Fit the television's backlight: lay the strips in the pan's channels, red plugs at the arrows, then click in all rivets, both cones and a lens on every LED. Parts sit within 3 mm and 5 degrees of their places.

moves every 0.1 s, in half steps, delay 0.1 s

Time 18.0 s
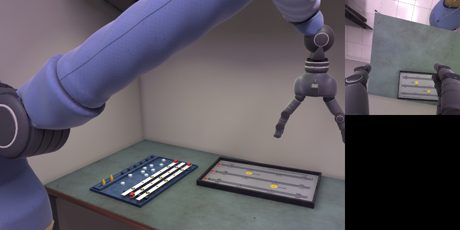C515 R598583489500600500411500545152t500408677i515590678m485590678e537474398

R496496499
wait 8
Rt500501500i500499500m500499500
R498498499503500497500t500509500i500491500m500491500e500504492
R498498499507500496500t500512500i500488500m500488500e496504476
R497500497517500492500t500511500i500489500m500489500e495514451
R497502497522500489500t500509499i500490499m500490499
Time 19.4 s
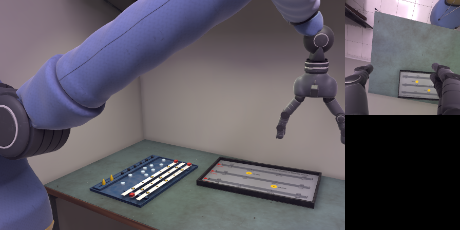C515 R598583489501600503411500546144t500416677i515582679m485582679e536474395

R497504497524500488500t500507500i500489500m500489500e498542416
R498504499527500487500t500506500i500489500m500489500e492538417
R496502499527500487500t500506500i500489500m500489500e486532423
R496504501526500489500t500507500i500489500m500489500e483532425
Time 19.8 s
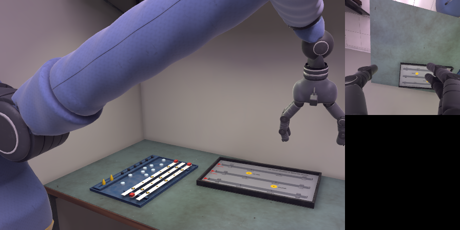C515 R599584489510597520411500546121t500426677i515569678m485569678e533480378

R496504501526500489500t500507500i500489500m500489500e482530431
R498506501527500487500t500508500i500489500m500489500e477522433
R498504499527500487500t500508500i500489500m500489500e473516441
R497502497522500487500t500509499i500488497m500488497
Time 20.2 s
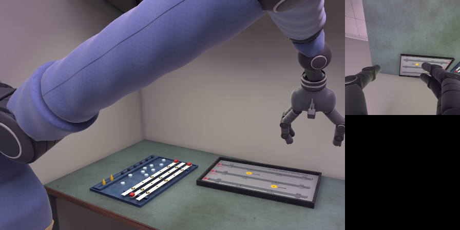C515 R599586490519590538411500546100t500434677i515556678m485556678e528484363

R497502497517500490500t500509499i500488492m500488492
R498500501512500495500t500509500i500488487m500488487
R498498501509500496500t500509500i500488484m500488484
Rt500512494i500489489m500489489
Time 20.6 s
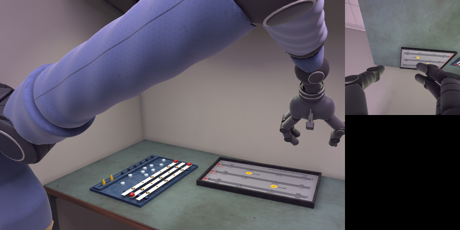C515 R599587491525583550411500546074t500444676i515541671m485541671e524488354

Rt500512490i500489494m500489494
Rt500512486i500490499m500490499
Rt500512487i500489500m500489500
Rt500510491i500495500m500495500
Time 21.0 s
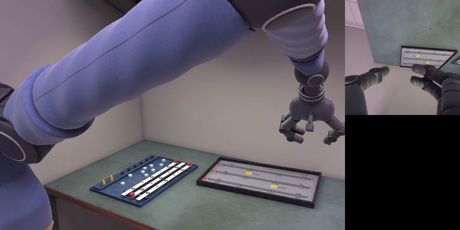C515 R599587491526582551411500546049t500457670i515529660m485529660e524489352

Rt500508496i500495500m500495500
Rt500506499
Rt500505500
Rt500508500
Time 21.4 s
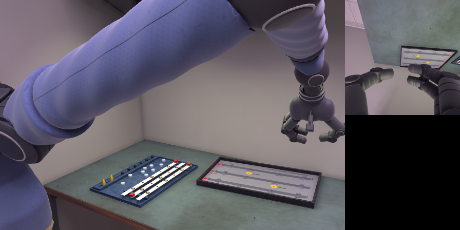C515 R599587491526582551411500546028t500470659i515521660m485521660e524489352

Rt500506500
R496496499t500501500
R494494498t500502499i500498499m500498499
Rt500502500i500500499m500500499
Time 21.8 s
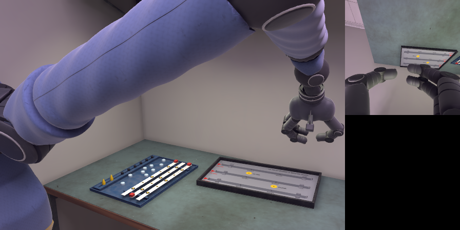C515 R599587491526582551411500546020t500477659i515520660m485520660e524489352

hold
Ri500501500m500501500
hold
R496498499
R496506499e504512501
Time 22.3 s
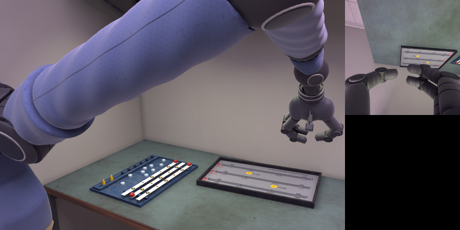C515 R599586491526582551411500546018t500479659i515520660m485520660e523489352

R498522499e503528503
R498538499e504544501
R498546499e506552500
R496544499e506548500
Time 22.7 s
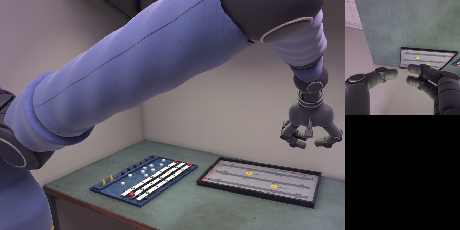C515 R599590491526582551411500546018t500479659i515520660m485520660e524493353

R496536499e502542501
R496532499e502544501
R496534499e504546501
R498534499e504544501
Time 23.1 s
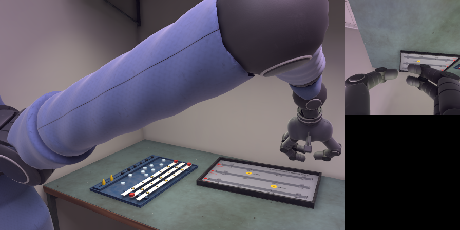C515 R598602491526582551411500546018t500479659i515520660m485520660e524503353

R498536499e504544501
R498532499e502544501
R496520499e500538500
R496506499
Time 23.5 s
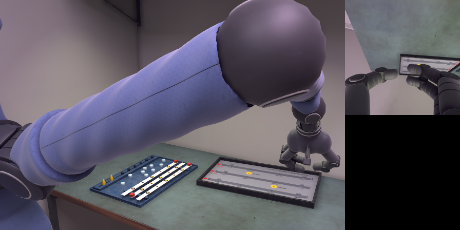C515 R599610491526582551411500546018t500479659i515520660m485520660e524511353

hold
hold
hold
hold
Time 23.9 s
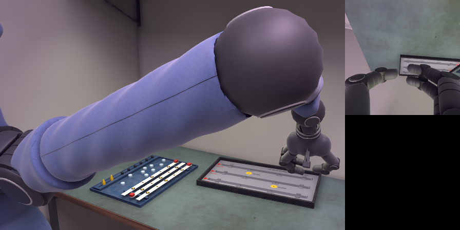C515 R598611491526582551411500546018t500479659i515520660m485520660e523513352

B500499500
B500494500
B500485500
B500476500
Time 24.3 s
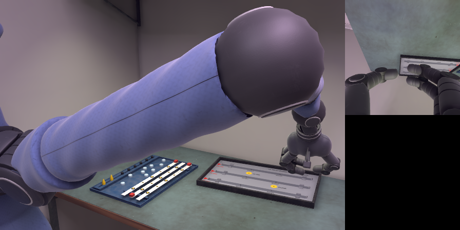C515 R599611490526582551411500546018t500479659i515520660m485520660e524513352

B500469500
B500466500
B500465500
B500468500
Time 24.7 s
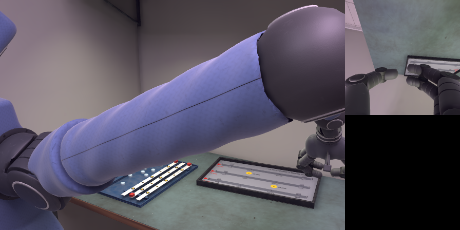C515 R611612484526582551411499546018t500479659i515520660m485520660e536513346

B500474500
B500482500
hold
hold
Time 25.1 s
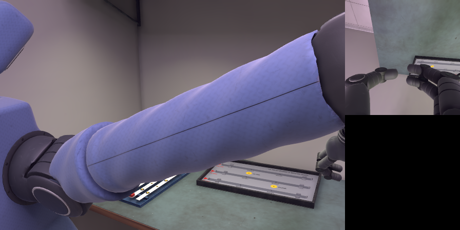C515 R621611479526582552411499546018t500479659i515520660m485520660e546513341

hold
hold
hold
hold
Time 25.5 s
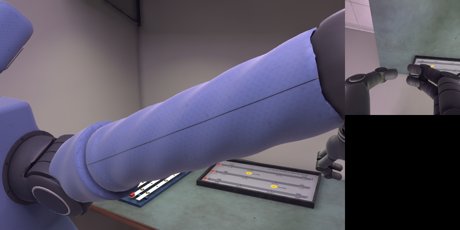C515 R621611479526582551411500546018t500479659i515520660m485520660e546513341

hold
hold
hold
hold
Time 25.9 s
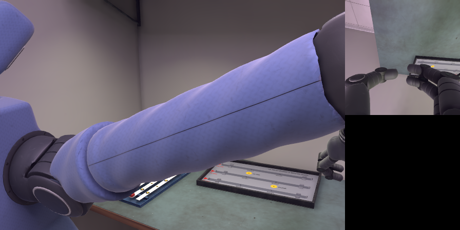C515 R621611479526582551411500546018t500479659i515520660m485520660e546513341

R498500499
R498502499501500502500
R496502501501502502500
R495502503503502503500
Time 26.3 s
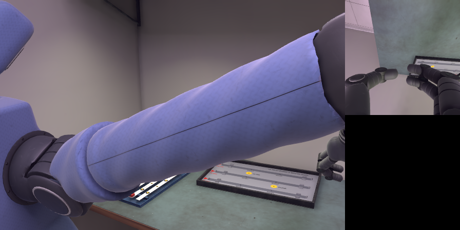C515 R621612479526582551411499546018t500479659i515520660m485520660e546514341

R495504505503502503500e510524494
R495508505503504505500e512530493
R495510505505504505500e514532495
R494510507505502505500e514532495
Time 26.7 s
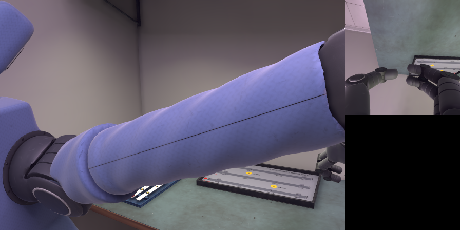C515 R621614480524581553412495548018t500479659i515520660m485520660e548517340

R492512508504502507500e515532498
R490514512506504510500e517536498
R490514514506506510500e518540497
R490516514506504508500e517544498
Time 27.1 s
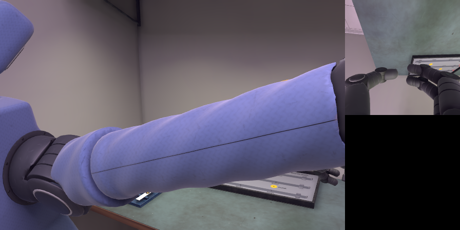C515 R619617482521580556414488550018t500479659i515520660m485520660e550524339

R489518518506504510500e519546499
R486520521507504512500e520546501
R485520525507504512500e520548501
R484520527507504512500e521552506
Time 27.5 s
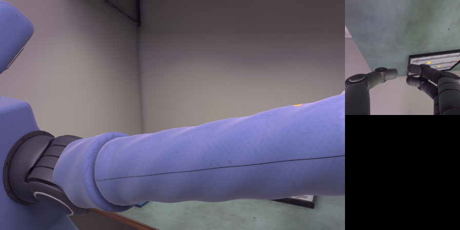C515 R617622486516579559417479552018t500479659i515520660m485520660e554533339

R481520530507504512500e523554508
R478520535507504512500e523552513
R477518539506504514500e523552513
R474520541508502517500e524558517
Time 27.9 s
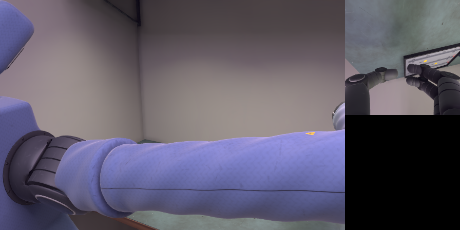C515 R614627494511577563421468553018t500479659i515520660m485520660e559544340

R471518546508502517500e525558521
R469516552506502514500e526556526
R466514555506502516500e526554532
R463512558506500516500e526550534
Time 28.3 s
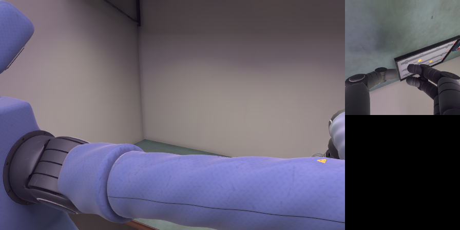C515 R609631502503575566426457552018t500479659i515520660m485520660e564556345

R458512561506500516500e526552540
R457508565506500516500e526550542
R454504568506500516500e526548547
R452502570504498516500
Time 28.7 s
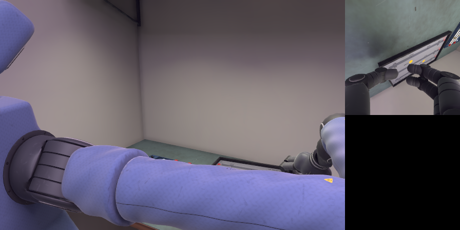C515 R600635518493571570433445550018t500479659i515520660m485520660e570567353

R447496572504496516500
R444496574504496516500
R441490577502496515500e522536562
R439486577502496515500e524528569
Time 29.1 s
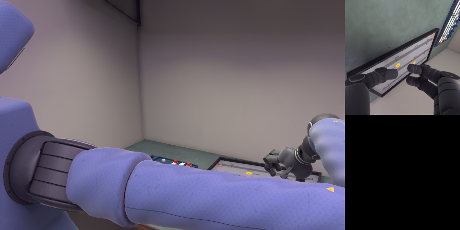C515 R589635534483568572440435547018t500479659i515520660m485520660e576577366

R434480579502496515500e521526572
R431480578501494513500e520522576
R429478576499494510500e518516578
R427474575499494510500e515510579
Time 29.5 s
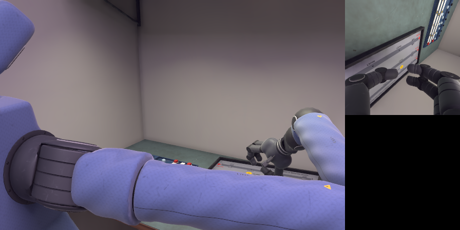C515 R575632552473565571446429544018t500479659i515520660m485520660e581583382

R424474572497492510500e513504580
R421476567495492509500e512498584
R418478562493492509500e510496586
R417478560494490507500e506488583
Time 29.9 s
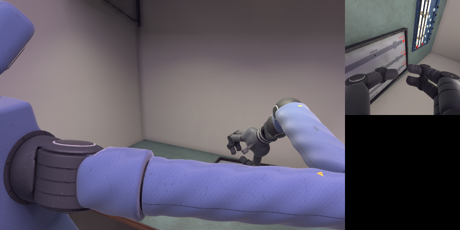C515 R559628568465564568449426543018t500479659i515520660m485520660e584584400

R414486555493488504500e504484584
R412488548489488501500e501480587
R412492542487488501500e498478589
R414496534488488499500e494476581
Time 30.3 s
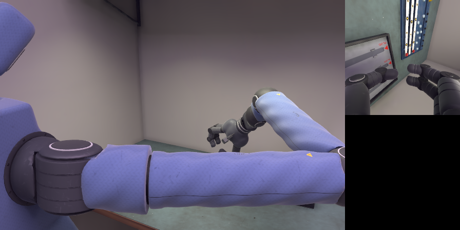C515 R540625581457567561448427544018t500479659i515520660m485520660e586580420

R416500527487488496500e493464579
R417504523485488496500e488462582
R424502520483488493500e488460582
R428506513484488491500e483458578
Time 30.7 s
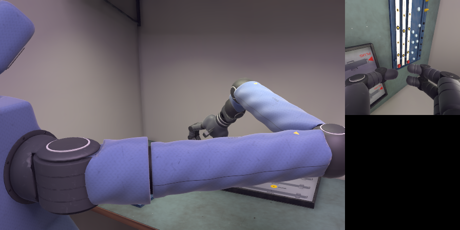C515 R522626587453573549443432546018t500479659i515520660m485520660e584572438

R433504509484490489500e480454573
R441502504484492489500e477450568
R447502504484492489500e476450566
R452500501485492487500e475448561
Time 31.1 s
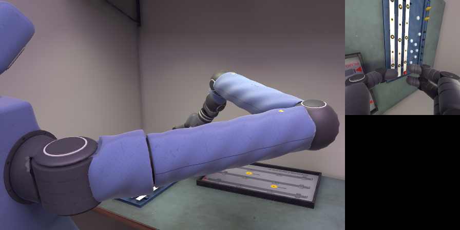C515 R508628590455582536435442549018t500479659i515520660m485520660e580562454

R459500499485494486500e471448560
R463500498485494486500e470448556
R468498497487494486500e467446553
R474496495488496484500e469448545
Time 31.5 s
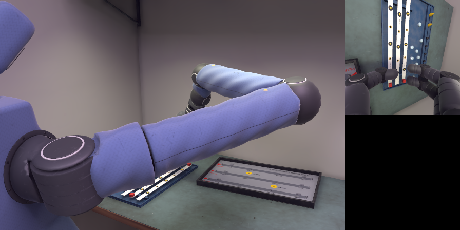C515 R499629590461589524427454552018t500479659i515520660m485520660e574550467

R479496494488498484500e467450545
R481494493488498484500e465450542
R485494494490498485500e465450538
R490492493490500485500e468456533
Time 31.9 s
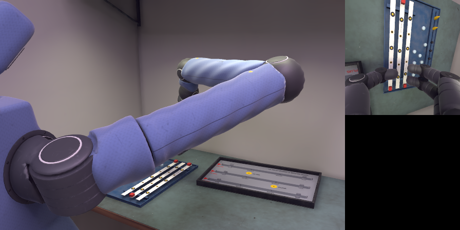C515 R494629589471595515422468553018t500479659i515520660m485520660e567538477

R494492492492500485500e467456530
R495492495492500485500e467456528
R498490493492500485500e468460526
R500488494494502486500e469462523
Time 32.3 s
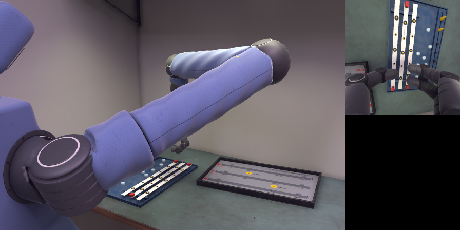C515 R494628587481598509419480555018t500479659i515520660m485520660e560527483

R500490494495502488500e472468519
R500490494495502488500e474472518
R500490494494500490500e477476516
R501488496496500491500e477476514
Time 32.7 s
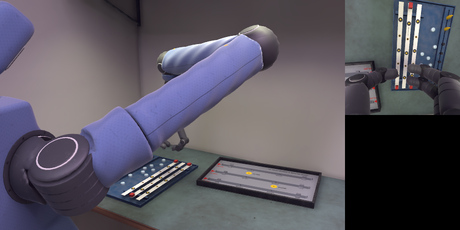C515 R494626586491599504418490557018t500479659i515520660m485520660e553519487

R501490496496502491500e480480513
R502492494496502493500e482484512
R501492496498502493500e485486508
R501492498e490490508
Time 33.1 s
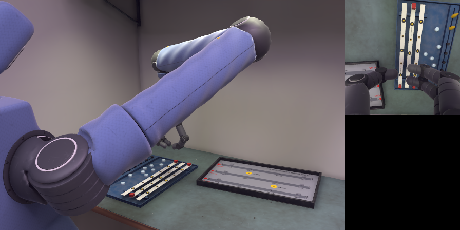C515 R495625585497600501418497557018t500479659i515520660m485520660e549514489

R501494498499500496500
R501494498
R499496498499500498500
hold
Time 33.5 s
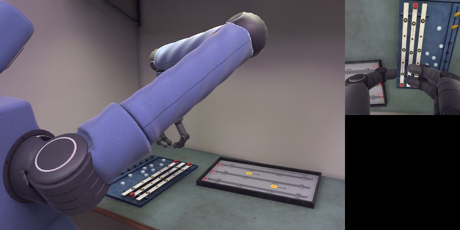C515 R496624584500600500418499558018t500479659i515520660m485520660e547512490

hold
R498506501e497500503
R498518501e495500505
R498536501e499514510
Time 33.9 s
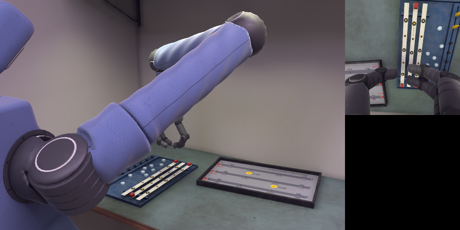C515 R496625584500600500418500558018t500479659i515520660m485520660e546511491

R499552502e508530515
R499568502e511542520
R498578499e513548520
R496572499e512546518
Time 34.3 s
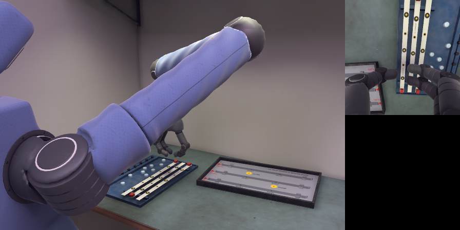C515 R496636585500600500418500558018t500479659i515520660m485520660e547516494

R499558498e508538515
R496538499
R496520499
R499506498
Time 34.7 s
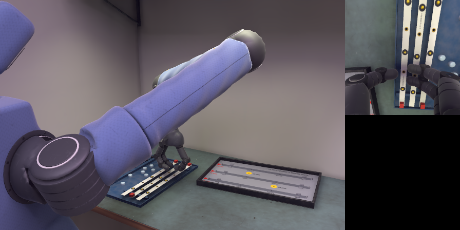C515 R496650585500600500418500558018t500479659i515520660m485520660e548523497

R499500498
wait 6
R498498499
hold
hold
hold
